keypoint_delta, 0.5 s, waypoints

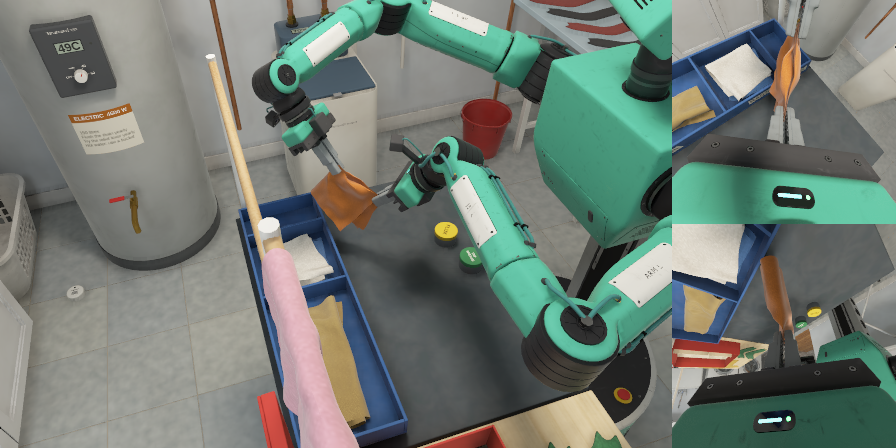R -33 705 854, 52 81 -28, 47 0 88, 4. L 56 756 809, -62 71 32, 47 1 88, 4. Base. Camera 923, -3 71 70, 100 5 0

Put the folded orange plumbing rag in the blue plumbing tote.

R513525532477483450496483447 L470484472557527513540527515 B500500500
